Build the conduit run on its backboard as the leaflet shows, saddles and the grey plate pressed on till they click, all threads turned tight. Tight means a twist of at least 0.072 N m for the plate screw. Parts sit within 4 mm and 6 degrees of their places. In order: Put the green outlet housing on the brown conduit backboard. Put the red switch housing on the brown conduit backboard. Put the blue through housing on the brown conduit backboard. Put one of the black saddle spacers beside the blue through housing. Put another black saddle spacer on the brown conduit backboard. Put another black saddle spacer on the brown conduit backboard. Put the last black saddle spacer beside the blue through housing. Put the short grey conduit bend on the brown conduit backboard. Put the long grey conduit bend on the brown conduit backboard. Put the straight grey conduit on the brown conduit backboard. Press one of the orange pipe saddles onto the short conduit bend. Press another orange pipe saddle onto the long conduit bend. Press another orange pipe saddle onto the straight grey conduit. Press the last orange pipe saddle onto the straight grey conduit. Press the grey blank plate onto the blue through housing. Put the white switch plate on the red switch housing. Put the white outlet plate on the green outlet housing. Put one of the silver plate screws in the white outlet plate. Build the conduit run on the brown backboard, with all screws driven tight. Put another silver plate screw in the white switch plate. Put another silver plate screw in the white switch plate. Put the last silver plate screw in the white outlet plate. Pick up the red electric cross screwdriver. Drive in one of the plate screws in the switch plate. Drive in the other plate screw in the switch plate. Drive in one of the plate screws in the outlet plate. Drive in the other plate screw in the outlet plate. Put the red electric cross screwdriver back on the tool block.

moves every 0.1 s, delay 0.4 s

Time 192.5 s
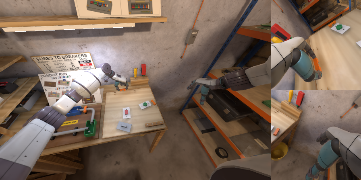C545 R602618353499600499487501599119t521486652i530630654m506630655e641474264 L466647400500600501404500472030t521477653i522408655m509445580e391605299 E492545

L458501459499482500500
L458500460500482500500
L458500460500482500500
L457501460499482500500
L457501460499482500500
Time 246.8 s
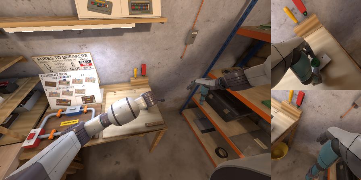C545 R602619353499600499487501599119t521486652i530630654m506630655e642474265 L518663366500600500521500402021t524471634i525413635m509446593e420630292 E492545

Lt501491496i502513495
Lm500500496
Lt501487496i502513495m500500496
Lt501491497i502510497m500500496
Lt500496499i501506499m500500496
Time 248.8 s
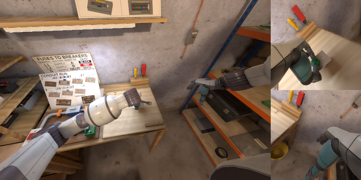C545 R602618353499600499487501599119t521486652i530630654m506630655e642475265 L500650356499600501485501401014t525467633i526419635m509444579e392621286 E492545

L464499482499520499500e456470471
L464499481499521499500
L464499481499521499500
L464500481499521499500
L464499482499521499500
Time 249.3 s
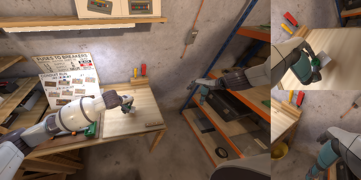C545 R602618353499600499487501599119t521486652i530630654m506630655e642474265 L482649347499600501451500413014t525466633i527419635m509444579e367609273 E492545

L463499482499521500500
L464499482499520500500
L464499482498520499500
L464499482498521499500
L464499482499521500500
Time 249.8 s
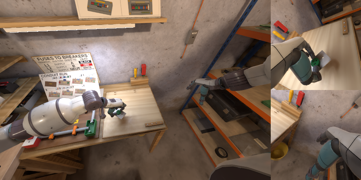C545 R602619353499600499487501599119t521486652i530630654m506630655e642475265 L464648338500600501423501436014t525466633i526419635m509444579e348594259 E492545

L464499481499521500500
L464499482499521500500
L463499482499521500500
L462500481498519500500
L462501480498517500500
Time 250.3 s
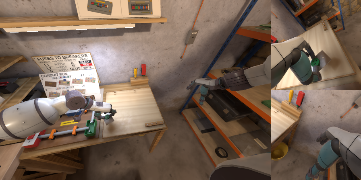C545 R602619353499600499487501599119t521486652i530630654m506630655e642475265 L446648328500600501406500467014t525466633i526419635m509444579e338582247 E492545

L467502482499512500500
L474503486499507500500e494487487
L485502493499503501500
Lt500492497i501511495
Lt501494498i501509496
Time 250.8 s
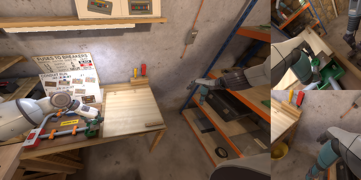C545 R602619353499600499487501599119t521486652i530630654m506630655e642475265 L428647319500600501400500500014t525466633i526419635m509444579e333574237 E492545

L500500500499500500500t500496499i501507497m500500499
hold
hold
L500501500501500499500
L500502501502500498500
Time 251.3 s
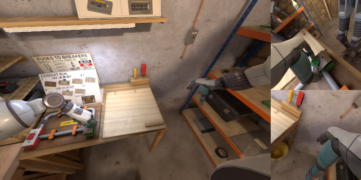C545 R602618353499600499487501599119t521486652i530630654m506630655e642474265 L421647315500600500400500507014t525466633i526419635m509444579e331570233 E492545

L500503501503501497500
L500502501503501497500
L500502501503500497500
L500502501502500498500
L499503500
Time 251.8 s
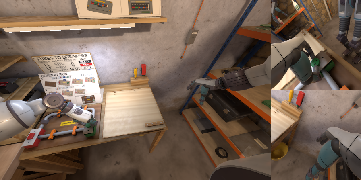C545 R602618353499600499487501599119t521486652i530630654m506630655e642474265 L421648315501600501400501507015t525467634i526419635m509444578e331570232 E492545

L500503500501500499500
L500502499
L501501497500500500500
L501501498497501500500
L500501500496500499500
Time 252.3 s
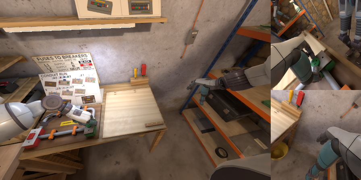C545 R602618353499600499487501599119t521486652i530630654m506630655e642474265 L421649316505600505400505508015t525467634i526419635m509444578e331570231 E492545

L498501501497500499500
L496501501498500501500
L498501501498500505500
L501502501498500507500
L503502501499500506500
